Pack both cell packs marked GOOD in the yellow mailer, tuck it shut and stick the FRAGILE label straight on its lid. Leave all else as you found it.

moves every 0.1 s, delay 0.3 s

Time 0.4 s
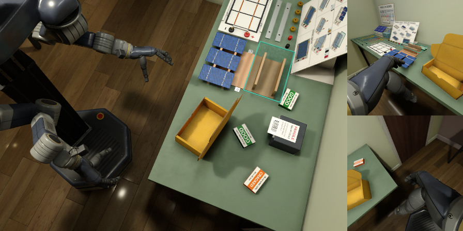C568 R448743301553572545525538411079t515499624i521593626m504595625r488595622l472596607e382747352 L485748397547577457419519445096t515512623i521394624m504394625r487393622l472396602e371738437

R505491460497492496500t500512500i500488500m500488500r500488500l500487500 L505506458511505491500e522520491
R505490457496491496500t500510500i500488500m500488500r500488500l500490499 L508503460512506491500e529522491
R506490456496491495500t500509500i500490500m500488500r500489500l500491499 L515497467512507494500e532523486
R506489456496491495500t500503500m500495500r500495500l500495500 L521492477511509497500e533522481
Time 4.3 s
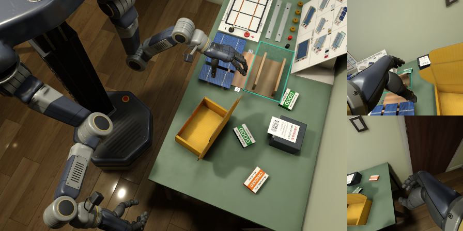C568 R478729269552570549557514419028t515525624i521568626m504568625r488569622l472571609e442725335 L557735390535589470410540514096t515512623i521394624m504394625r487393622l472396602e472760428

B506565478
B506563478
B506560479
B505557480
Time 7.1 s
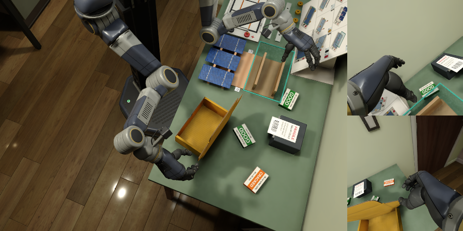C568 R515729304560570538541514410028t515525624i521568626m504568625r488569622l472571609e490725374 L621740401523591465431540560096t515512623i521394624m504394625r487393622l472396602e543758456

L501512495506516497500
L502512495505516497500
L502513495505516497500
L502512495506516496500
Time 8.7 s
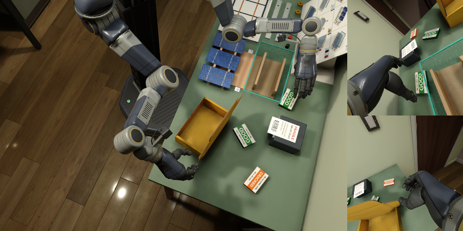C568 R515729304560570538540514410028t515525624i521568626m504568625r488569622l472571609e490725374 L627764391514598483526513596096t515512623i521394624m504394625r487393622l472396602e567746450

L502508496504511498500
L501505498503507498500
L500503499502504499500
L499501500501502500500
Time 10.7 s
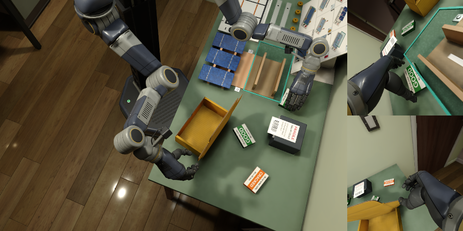C568 R515729304560570538540514410028t515525624i521568626m504568625r488569622l472571609e490725374 L630785387516598490552501585096t515512623i521394624m504394625r487393622l472396602e573741448

L499504500
L499501500
hold
L499499501
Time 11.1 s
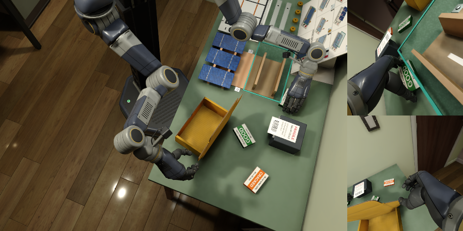C568 R515729304560570538540514410028t515525624i521568626m504568625r488569622l472571609e490725374 L631789387516598489552501585096t515512623i521394624m504394625r487393622l472396602e572741448

Lt500496501i500504501m500504500r500504500l500503502
Lm500505500r500505500
Li500505501m500505500r500505500l500503502
Lt500493500i500506500m500505500r500505500l500504502
Li500506500m500505500r500505500
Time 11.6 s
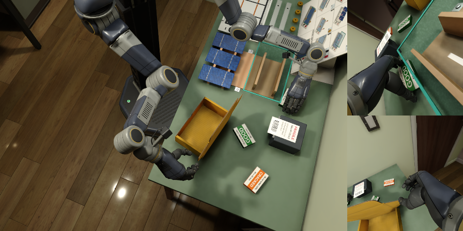C568 R515729304560570538541514410028t515525624i521568626m504568625r488569622l472571609e490725374 L631790387516598489552501585096t515510624i521397625m504396625r488395622l472397603e572741448

Lt500499500i500499500m500505500r500505500l500503501
Lt500496501i500502501m500501500r500506500l500504502
Lt500491502i500505501m500501500
Lt500486502i500508501m500502500
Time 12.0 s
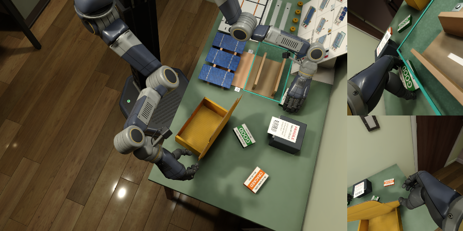C568 R515729304560570538541514410028t515525624i521568626m504568625r488569622l472571609e490725374 L631790387516598489552501585089t515506624i521401625m504401625r488402622l472402605e572742448

Lt500485502m500503500
Lm500504500
Li499508501
hold
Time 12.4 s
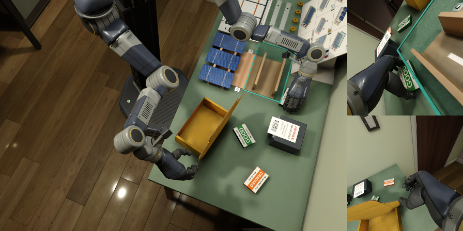C568 R515729304560570538541514410028t515525624i521568626m504568625r488569622l472571609e490725374 L631790387516598489552501585088t515504624i521401625m504401625r487407622l472405607e572742448

hold
L499496500
L500492500
L502485500
L503478499
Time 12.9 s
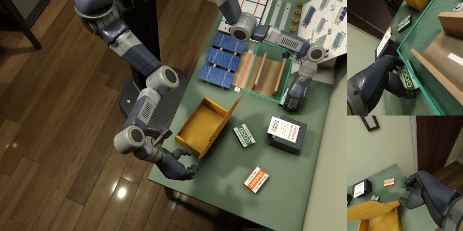C568 R515729304560570538541514410028t515525624i521568626m504568625r488569622l472571609e490725374 L631790387516598489552501585087t515504624i521402625m504401625r487407622l472405607e572741448

L503470499
L502465499
L498464500
L491467501
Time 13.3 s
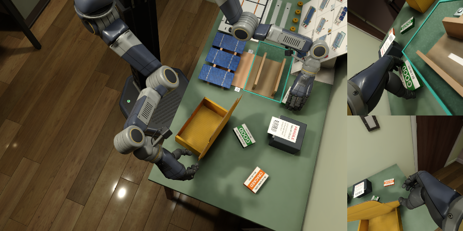C568 R515729304560570538541514410028t515525624i521568626m504568625r488569622l472571609e490725374 L632782386516598489552501585087t515504624i521402625m504401625r487407622l472405607e574739447

L480473502
L469480503
L459487506
L453493508
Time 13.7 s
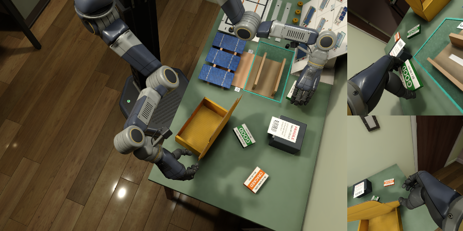C568 R515729304560570538541514410028t515525624i521568626m504568625r488569622l472571609e490725374 L630767386516598489552501585087t515504624i521402625m504401625r487407622l472405607e574739447

L450496510
L450498512500499500500
L451499514
L451500516500499501500
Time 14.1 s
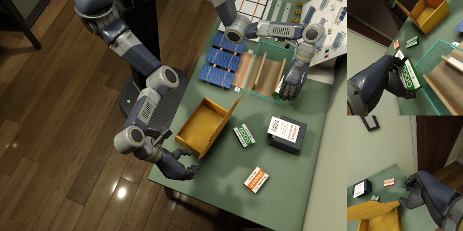C568 R515729304560570538541514410028t515525624i521568626m504568625r488569622l472571609e490725374 L612762389517598489552500585087t515504624i521402625m504401625r487407622l472405607e562749450

L452501517500499501500
L452501517500498500500
L452501514
L453501508
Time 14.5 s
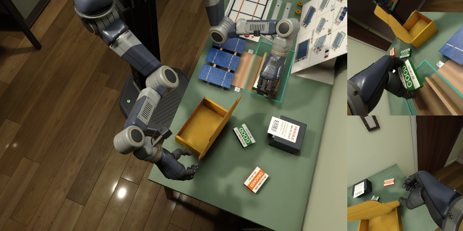C568 R515729304560570538541514410028t515525624i521568626m504568625r488569622l472571609e490725374 L590762395517598489551501586087t515504624i521402625m504401625r487407622l472405607e547757458

L456501499
L458502489500501501500t500488502i500508502m500504501
L460502480
L462502472500502501500
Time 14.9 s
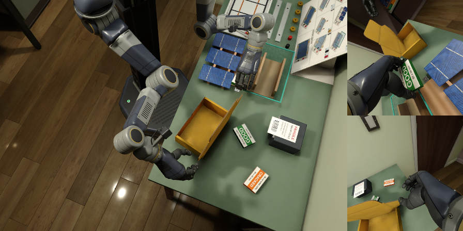C568 R515729304560570538541514410028t515525624i521568626m504568625r488569622l472571609e490725374 L569763400517598490549501587087t515504624i521402625m504401625r487407622l472405607e533761467

L464503467500503500500
L468503463500503500500
L472502460499503500500
L475502458499503500500
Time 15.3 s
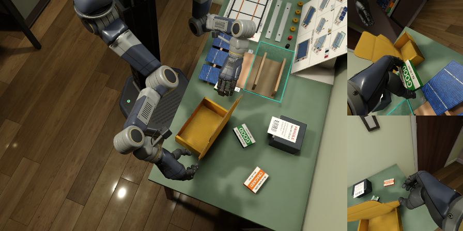C568 R515729304560570538541514410028t515525624i521568626m504568625r488569622l472571609e490725374 L551764389516598490551501586088t515504625i521401625m504401626r487407622l472405607e532761467

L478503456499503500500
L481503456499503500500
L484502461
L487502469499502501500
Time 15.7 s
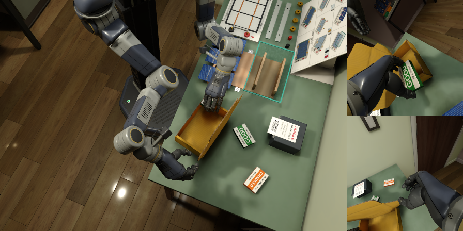C568 R515729304560570538540514410028t515525624i521568626m504568625r488569622l472571609e490725374 L539766371516598489555500583088t515504625i521401625m504401626r487407622l472405607e538759456

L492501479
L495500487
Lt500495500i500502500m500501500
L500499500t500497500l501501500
